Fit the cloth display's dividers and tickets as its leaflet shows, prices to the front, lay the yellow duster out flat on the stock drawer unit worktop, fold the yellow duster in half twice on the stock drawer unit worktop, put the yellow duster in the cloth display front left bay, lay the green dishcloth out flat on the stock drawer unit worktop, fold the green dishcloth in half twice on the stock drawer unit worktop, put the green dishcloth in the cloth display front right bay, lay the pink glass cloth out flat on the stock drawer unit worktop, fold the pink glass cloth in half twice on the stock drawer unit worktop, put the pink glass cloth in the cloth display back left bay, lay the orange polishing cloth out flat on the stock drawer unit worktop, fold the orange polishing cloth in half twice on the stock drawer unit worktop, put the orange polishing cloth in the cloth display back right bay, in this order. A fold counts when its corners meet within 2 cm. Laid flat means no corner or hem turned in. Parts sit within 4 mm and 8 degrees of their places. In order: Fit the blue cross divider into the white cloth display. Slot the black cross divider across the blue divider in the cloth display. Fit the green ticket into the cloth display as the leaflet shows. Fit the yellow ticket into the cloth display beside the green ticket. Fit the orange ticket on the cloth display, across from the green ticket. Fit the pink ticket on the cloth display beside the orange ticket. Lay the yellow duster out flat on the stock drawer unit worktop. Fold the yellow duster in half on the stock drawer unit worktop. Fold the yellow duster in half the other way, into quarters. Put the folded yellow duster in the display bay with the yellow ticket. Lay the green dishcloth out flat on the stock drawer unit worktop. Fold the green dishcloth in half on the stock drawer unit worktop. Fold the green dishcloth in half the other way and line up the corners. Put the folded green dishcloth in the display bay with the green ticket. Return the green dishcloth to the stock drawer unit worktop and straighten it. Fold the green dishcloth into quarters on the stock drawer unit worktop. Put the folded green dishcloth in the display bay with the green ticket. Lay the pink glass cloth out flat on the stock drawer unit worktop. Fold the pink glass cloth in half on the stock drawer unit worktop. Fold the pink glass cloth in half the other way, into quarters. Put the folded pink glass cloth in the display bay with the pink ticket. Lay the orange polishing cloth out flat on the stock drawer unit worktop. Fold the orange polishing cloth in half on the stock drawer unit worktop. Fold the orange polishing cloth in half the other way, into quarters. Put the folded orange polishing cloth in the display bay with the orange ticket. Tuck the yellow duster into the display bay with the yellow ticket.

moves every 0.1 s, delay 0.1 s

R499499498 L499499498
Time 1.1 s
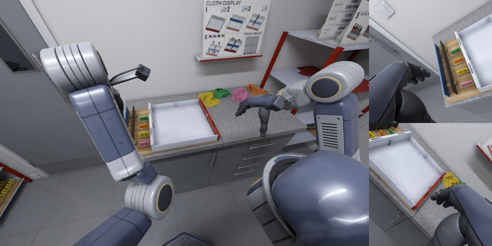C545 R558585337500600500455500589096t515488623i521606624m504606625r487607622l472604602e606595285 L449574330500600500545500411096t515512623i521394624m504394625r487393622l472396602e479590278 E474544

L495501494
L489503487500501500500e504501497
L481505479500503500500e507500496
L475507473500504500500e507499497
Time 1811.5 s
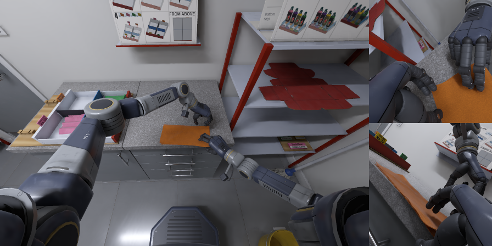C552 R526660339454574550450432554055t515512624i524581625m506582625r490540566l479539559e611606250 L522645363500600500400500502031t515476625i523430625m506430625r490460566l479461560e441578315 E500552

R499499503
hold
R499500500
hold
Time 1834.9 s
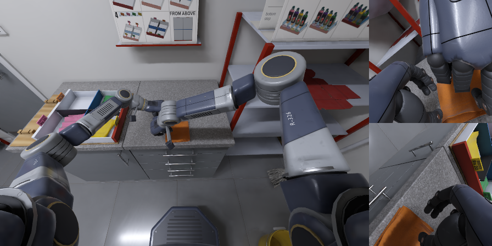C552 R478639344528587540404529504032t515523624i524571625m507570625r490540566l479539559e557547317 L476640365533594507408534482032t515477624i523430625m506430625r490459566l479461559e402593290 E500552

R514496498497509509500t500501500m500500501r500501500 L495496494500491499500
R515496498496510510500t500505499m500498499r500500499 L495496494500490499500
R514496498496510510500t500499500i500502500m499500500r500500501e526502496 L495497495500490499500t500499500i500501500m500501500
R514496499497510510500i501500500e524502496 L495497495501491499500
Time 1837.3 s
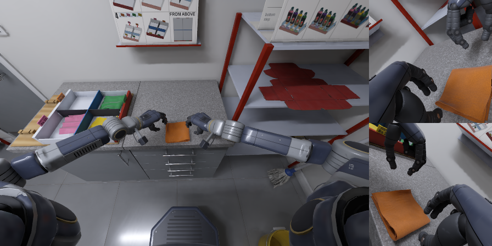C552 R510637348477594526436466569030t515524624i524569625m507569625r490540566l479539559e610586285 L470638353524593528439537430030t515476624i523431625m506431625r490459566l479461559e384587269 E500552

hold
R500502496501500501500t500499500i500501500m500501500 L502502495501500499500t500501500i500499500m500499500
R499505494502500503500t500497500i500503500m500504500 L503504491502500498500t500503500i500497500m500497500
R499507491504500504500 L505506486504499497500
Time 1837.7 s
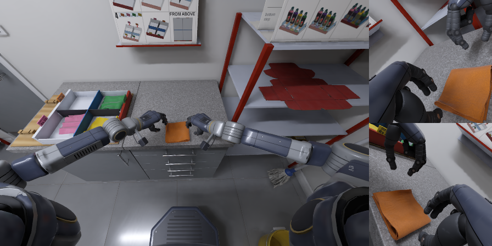C552 R510638346475593527437463568033t515523624i524570625m507570625r490540566l479539559e610589283 L471639351526592529439539431032t515477624i523430625m506430625r490459566l479461559e384589267 E500552

R499509489505501504500t500496500i500504500m500504500 L506507484505499497500t500504500i500496500m500496500
R498510488505501505500 L507507482505499496500t500503500m500497500
R498509489506500505500t500496500i500504500m499503500 L506507483504499496500t500504500i500496500m500496500
R498510490506500504500m499503500 L506508484504499496500m500497500
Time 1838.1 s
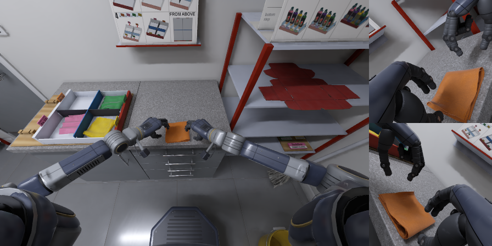C552 R509642343469589534440454565041t514519624i524575625m507575625r490540566l479539559e609602270 L474642345530588536443547433040t515481624i523425626m506425625r490459566l479461559e387601255 E500552

R498510490505501505500t501496500i500504500m500504500 L506509484505499496500t500504500i500497500m500497500
R497511490505501505500t501495500i500505500m500505500 L507510485506499495500t500505500i500495500m500495500
R496512490506501505500 L508511486506499495500t500504500i500497500m500497500
R495513490506501505500t500494500i500506500m500506500 L508513487506499495500t500506500i500494500m500494500
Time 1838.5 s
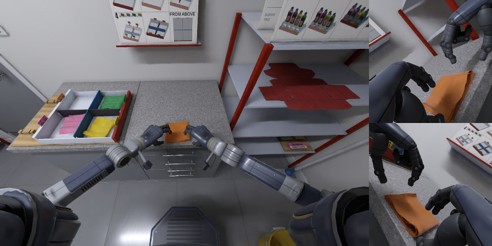C552 R507647339463583542445444562051t515514624i524580625m506580625r490540566l479539559e603614255 L477647339535582544448557436051t515486624i523420626m507420625r490459566l479461559e392608244 E500552

R496513492505501505500t500497500i500503500m500503500 L507514489507499494500t500503500i500497500m500497500
R500513496504500504500t500492500i500508500m500508500 L502515493506499495500t500508500i500491500m500492500
R505514500503500502500t500497500i500503500m500503500 L498517497504500496500t500503500i500497500m500497500
R507515502502500501500t500492500i500508500m500508500 L497518500503500497500t500509500i500492500m500492500
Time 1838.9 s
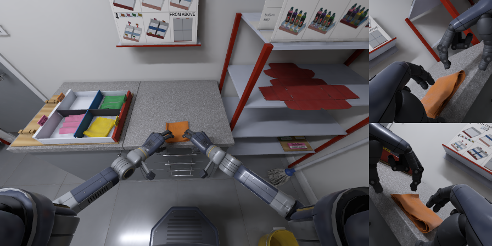C552 R506652338459578547449437559063t515508624i524586626m506586625r490540566l479539559e598619247 L478652337540576551453565440063t515492624i523414626m507414625r490459566l479461559e394611240 E500552

R506516503501500501500 L497518501503500498500
R503516504 L498517503
R501515504 L500516504
R500513502 L500512503
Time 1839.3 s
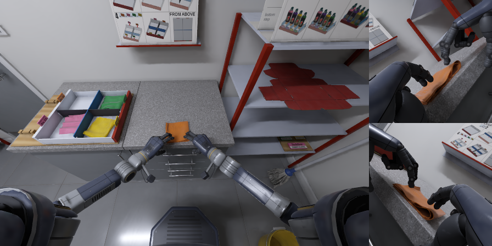C552 R508660340458577548450436558075t515502624i524592626m506592625r490540566l479539559e595622245 L477661338542573554454568443075t515499624i524408626m507408625r490459566l479461559e395612244 E500552

R500509501 L500508501
R500504500
hold
hold
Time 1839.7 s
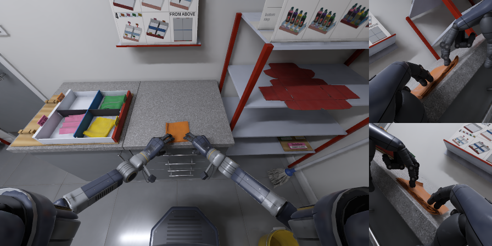C552 R508663340458577548450436558076t515502624i524592626m506592625r490540566l479539559e593623244 L477663338542573554454568443076t515499624i524408626m507408625r490459566l479461559e396612245 E500552

L500500499
hold
R501500499 L500500499
R501502499 L500501499
R500504499 L500503499
R500503499 L500503499
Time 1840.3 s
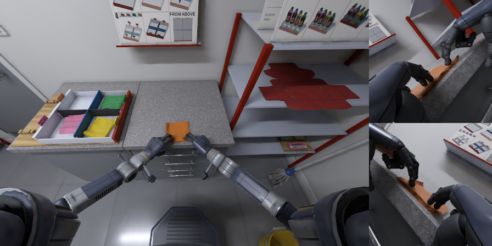C552 R508663340458577548450436558076t515502624i524593626m506592625r490540566l479539559e593623244 L477664338542573554454568443076t515499624i524408626m507408625r490459566l479461559e396612245 E500552

R500502499 L500502499
R500502499
L500501499
R500501498i499499500m500499500 L500502498
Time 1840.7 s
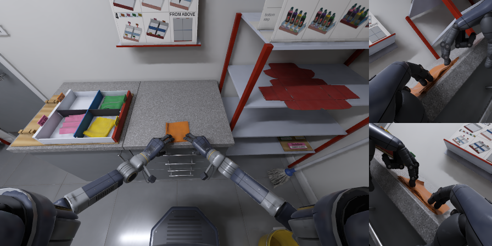C552 R508664340458576549450436558077t515502624i524593625m506593625r490540566l479539559e593623244 L477664339542573554455568443077t515499624i523407625m507407625r490459566l479461559e396612246 E500552

R500501496i499498500 L501501497
R500501494m500498500 L501501495
R500501493 L500501494
R500501492i500497500 L500500494i501503500m499502500
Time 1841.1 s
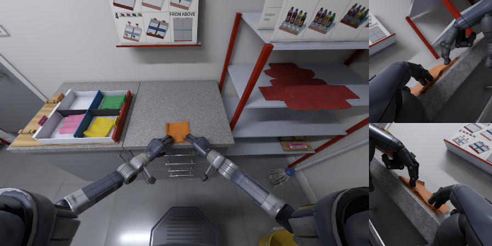C552 R508664338458576549450436558077t515502624i523594625m506594625r490540566l479539559e593623242 L477665337542573554455568443078t515499624i523406625m507406625r490459566l479461559e396613244 E500552

R500501492m500497500 L500501493
R500501492 L500501492
R500501491i501497500 L500501493i500503500m500503500
R500501491m501497500 L500501493
